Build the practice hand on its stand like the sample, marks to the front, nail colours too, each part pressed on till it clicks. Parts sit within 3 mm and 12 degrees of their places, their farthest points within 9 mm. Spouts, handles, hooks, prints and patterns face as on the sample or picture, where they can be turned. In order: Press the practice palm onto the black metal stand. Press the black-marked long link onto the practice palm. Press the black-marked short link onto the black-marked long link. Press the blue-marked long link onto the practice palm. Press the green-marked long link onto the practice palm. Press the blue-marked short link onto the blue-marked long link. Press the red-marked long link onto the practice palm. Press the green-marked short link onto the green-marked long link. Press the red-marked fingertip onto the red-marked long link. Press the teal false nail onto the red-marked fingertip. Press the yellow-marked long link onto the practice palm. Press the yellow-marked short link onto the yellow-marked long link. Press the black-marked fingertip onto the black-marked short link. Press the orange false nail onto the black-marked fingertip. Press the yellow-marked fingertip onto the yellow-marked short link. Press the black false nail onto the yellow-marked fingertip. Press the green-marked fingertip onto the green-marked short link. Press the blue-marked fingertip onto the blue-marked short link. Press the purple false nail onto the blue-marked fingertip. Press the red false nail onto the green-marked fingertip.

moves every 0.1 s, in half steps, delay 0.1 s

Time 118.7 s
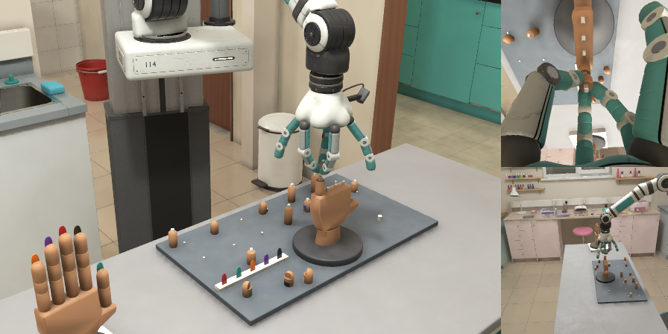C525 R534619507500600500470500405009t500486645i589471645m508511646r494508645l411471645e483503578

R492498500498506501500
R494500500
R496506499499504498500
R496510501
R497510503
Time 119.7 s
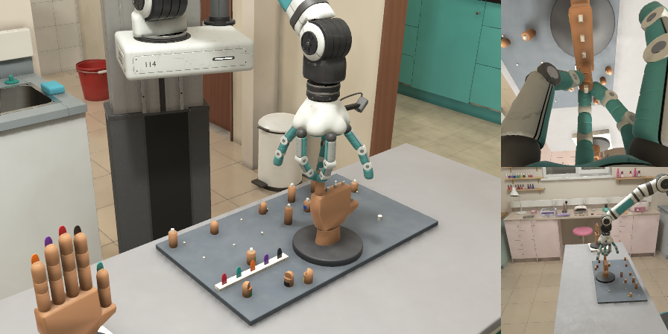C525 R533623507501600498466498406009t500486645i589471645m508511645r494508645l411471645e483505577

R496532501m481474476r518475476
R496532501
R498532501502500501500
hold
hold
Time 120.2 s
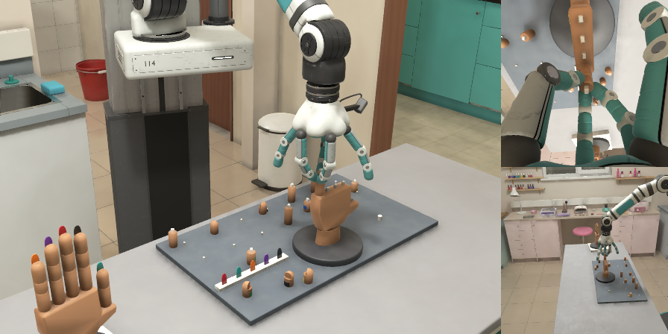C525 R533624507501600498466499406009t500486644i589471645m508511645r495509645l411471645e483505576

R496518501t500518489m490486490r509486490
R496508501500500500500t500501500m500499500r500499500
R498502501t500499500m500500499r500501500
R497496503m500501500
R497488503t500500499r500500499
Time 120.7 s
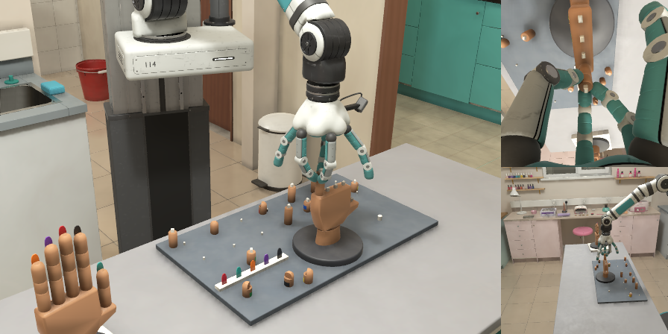C525 R533623507501600498467499406013t500484645i589471645m509513646r493510646l411471645e483504577

R497476503t500500499i502499499m500501499r500501499l498499499
R497454503t500496499i503499499m503504499r497504499l497499499
R496442507498496501500t500489500i513496493m507508500r492511500l489496494
R488458524500482500500t500486502i516495491m508510501r490513501l487496492
R477484546502464499500i515495490r492510502l487496492
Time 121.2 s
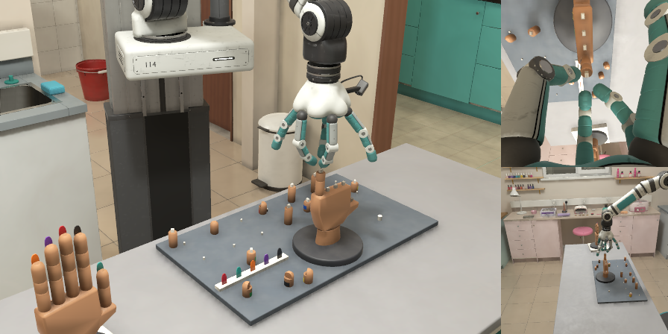C525 R532614509501600498472498404032t500474645i600468640m514520646r487519645l402468640e480499581

R466510572501442502500t500496501i512496491m504505501l488496492
R459530592501424502500i508498493l491497493
R460554596502422501500i505498495r499501500l493498494
R463572583502432501500
R474584555501454502500i502499498
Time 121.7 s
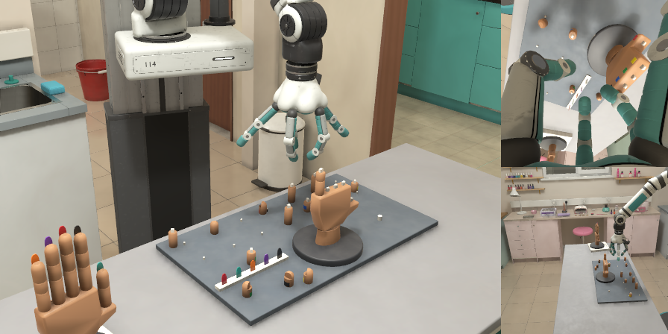C525 R523625531500600499535499406044t500470646i609464633m518524646r483524646l388464630e477491589

R485586529501476502500i502499498l499499499
R493580512
R495568504i504499496
R496544501i504499496
R498520501
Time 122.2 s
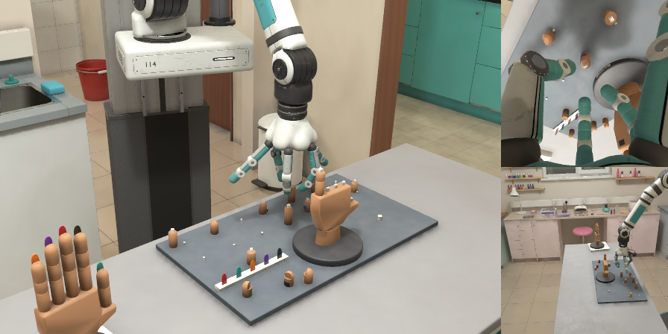C525 R521644535499600500544500410044t500470646i609464632m518524646r483524646l387463629e483500582

R498506501i503499498
hold
Ri503499497
hold
Rm499499500r500499500
R499506502500498500500t500504500m497496500r502496500
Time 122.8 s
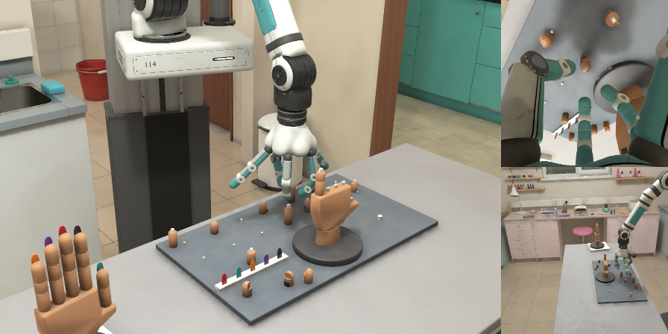C525 R521645535500600500544500410044t500470646i612463629m518524646r483524646l387463629e484500582

R499516502500496500500
R498526501499496498500t500504500m497496500r503497500
R498534501499496498500t500504500m497496500r503497500
R498540501t500504500m497496500r503497500
R499540502t500504500m497496500r502496500
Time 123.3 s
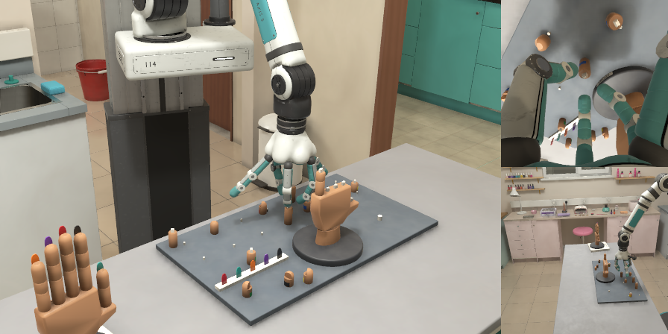C525 R522652535500600500547500412033t500475646i613463629m514519647r486520646l387463629e486505578

R499530502t500504500m497496500r503496500
R496518501t500504500m497496500r503496500
R496508501t500504501m497496500r503496500
R498504501t500504501m497496500r503496500
Rt500504500m497495500r503496500
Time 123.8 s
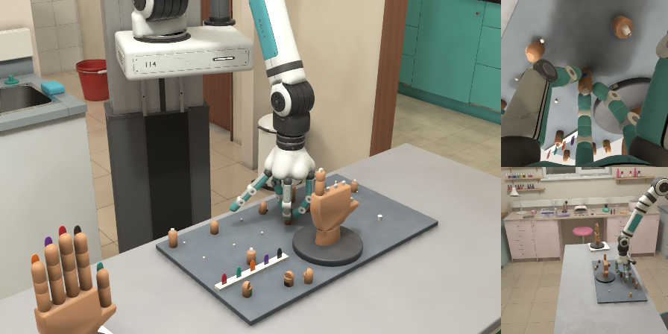C525 R522659535500600500547500412019t500481647i613463629m510514647r490514647l387463629e488509576

Rt500506500m497495500r503496500
Rt500504500m499499500r503495500
Rt500514492i498501502m492489492r507489493l501501501
Rt500527479i494502505m484479481r515480482l504501504
Rt500531474m482475477r517476477l506502506
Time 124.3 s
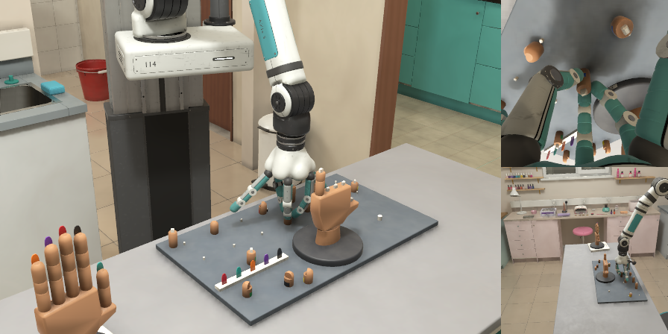C525 R522659535500600500547500412012t500485647i612464630m508511647r492511647l388464630e488509576

R498496501t500526481i494502505m486479483r514481483l506502505
R498490501t500524482i494502505l507502505
R496480501i494502505l506502505
R496454501i494502504l503501502
R500428500i494502504
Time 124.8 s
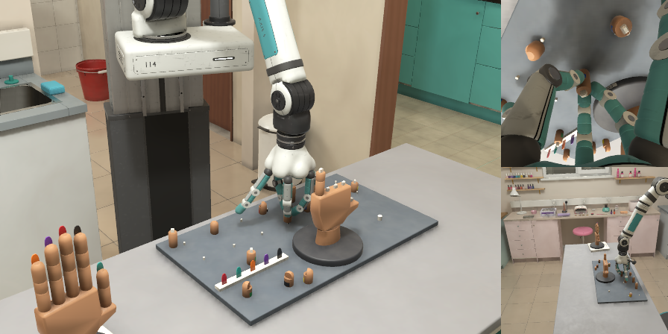C525 R521656535500600500547500412011t500486646i603467638m507510646r492511646l400467640e486506578

R504408501i494502504
R514400498500496500500i493502504l503501502
R538398487500488500500t500526481m486479482r515480482l504502503
R561404473501482502500t500529477m484476478r517478479
R567424450501476502500t500532474i496502502m482474475r519475476l502501501
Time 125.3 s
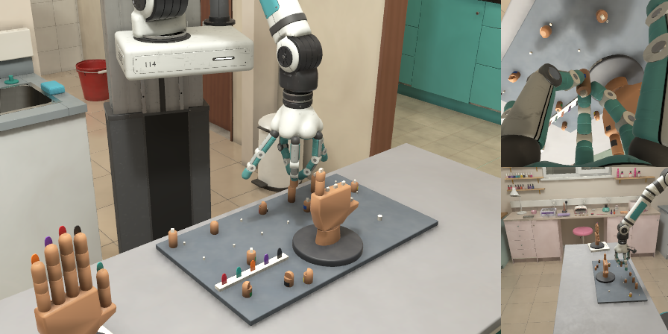C525 R528631533500600499552499415010t500486646i594469643m507510646r492511646l402468642e482495588

R559448429502472499500t500533472i496502502m482473474r519475475l500500499
R535472418501472498500l499499499
R510490418499476498500l502500501
R498500440498484501500l505501502
R495504468498492501500l504501502
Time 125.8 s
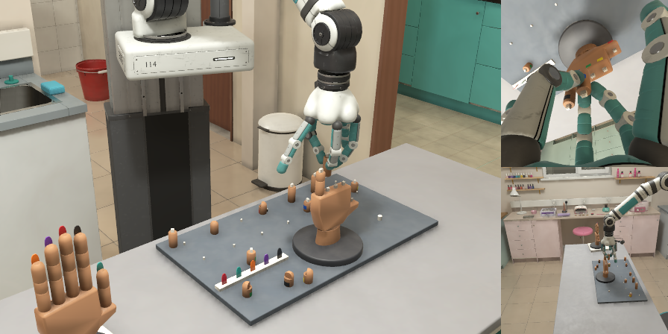C525 R539621513500600500571500429010t500486645i590471645m507510646r492511646l404469642e485504579

R497502490499496498500
Rr520475475l503501501
hold
R496498501
hold
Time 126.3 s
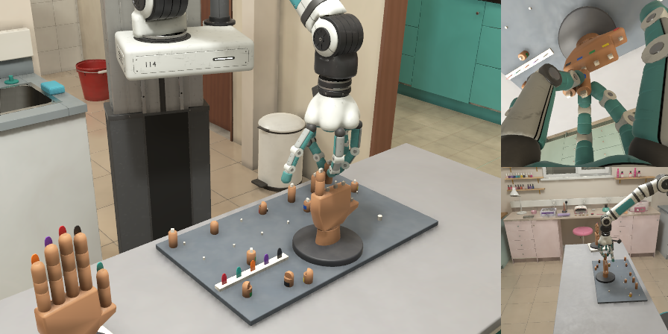C525 R539622510501600500573500431010t500486645i590471645m507510646r492511646l411471645e485505578

hold
R498498501498494499500
R498498501497488497500
R499502502497488497500
R497506503499492498500
R496508501
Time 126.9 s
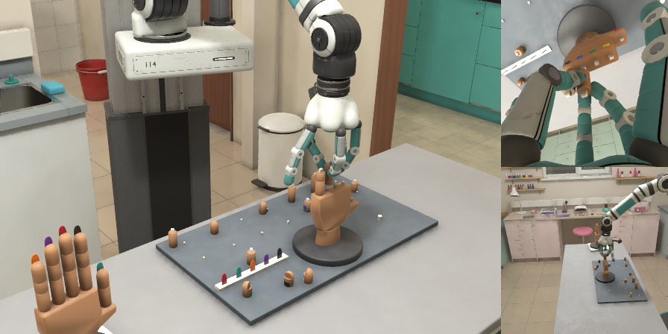C525 R539623510502600498577497437010t500486645i590471645m507510646r492511646l411471645e485504579

R498510501500498500500
R498514501
R498516501
R496518501
R496518501t500532474m482472474r520474474
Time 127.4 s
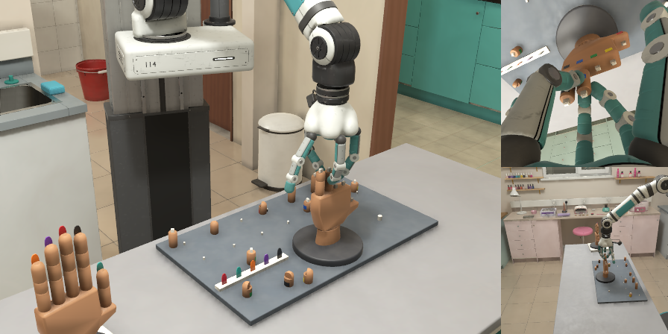C525 R539626510502600499578497438010t500486645i590471645m507510646r492511646l411471645e486506577

R497526503
R497534503t500533472m481473474r518474475
hold
R496532501
hold
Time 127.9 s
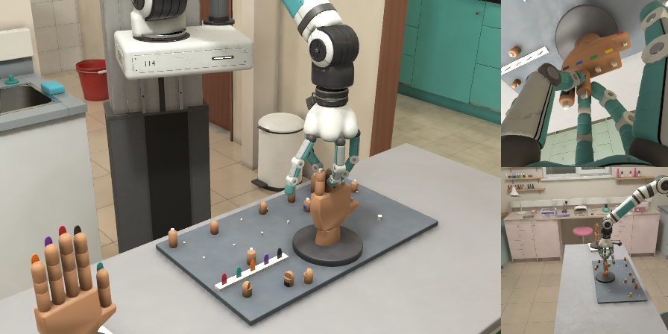C525 R539627510503600498578496438010t500486645i590471645m507510645r492510645l411471645e486507577

hold
R496518501t500518488m490485489r510486489
R498508501500500500500t500500501m500499500r500499500
R498502501t500499500m501500500r500500499
R496496501m500501500r500501500
R496486501t500501499
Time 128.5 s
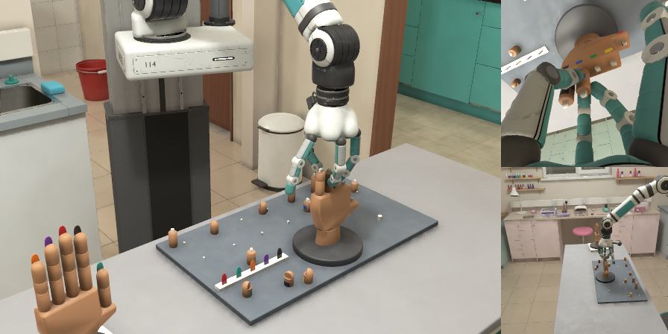C525 R539627510503600498578497438014t500483646i590471645m508511646r491511645l411471645e486506578

R497472503t500500499m500501500r500501500
R497452503t500497499i502499499m502504499r497504500l498500499
R496440509t500490499i512496493m508510499r494508500l489496494
R498454530500504500500t500487501i513496492m509512500r492511501l484495491
R499478556500506500500i513496492r493509501
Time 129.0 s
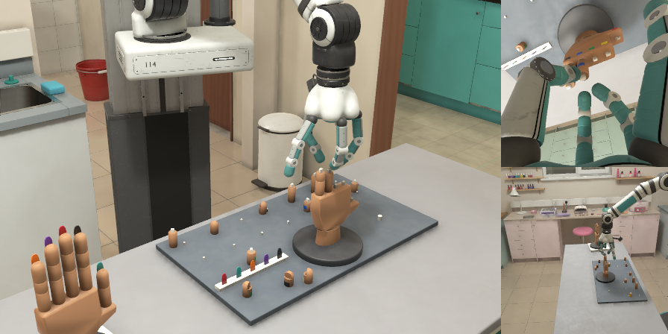C525 R539616513503600498578496437032t500474645i598468640m513519645r487518646l402468640e483500582

R500500587501508502500t500496501i512496491m504505501l488496491
R498516613502512501500i509497493m502502501l491497493
R498542625502514501500i507497494l493498494
R498564627502512501500i505498496
R498580625502512501500r500501500
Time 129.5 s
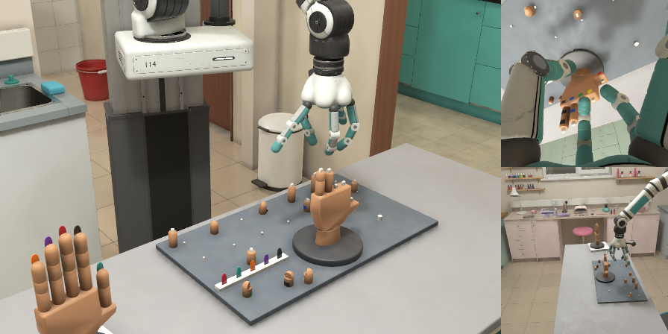C525 R539624542501600498571498429043t500470646i612464630m518524647r482524646l388464630e484492594

R497584623502514501500
R497580617502512501500l499500499
R499570602502510499500
R499548569502506499500
R496522537502504499500
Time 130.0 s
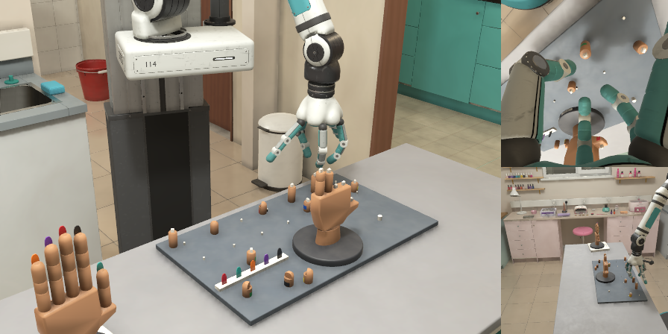C525 R540644570500600499563500423044t500470646i613463629m518524647r483525646l387464629e493495600

R496508514
hold
hold
hold
R499506502500494500500t500501500m499499500r501499500
R499514502500490500500t500504500m497496500r502496500
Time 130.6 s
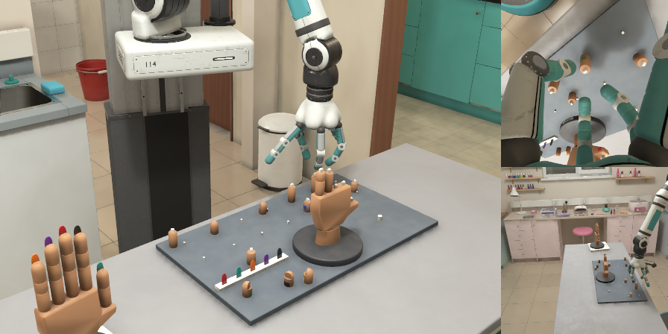C525 R539646572500600500563500422044t500470646i613463629m518524647r483525646l387464629e494496600

R498526501500490500500
R498536501500492500500t500504500m497496500r502496500
R496540501t500504500m497496500r503496500
R496540501t500504500m497496500r503496500
R498530501t500504500m497496500r503496500
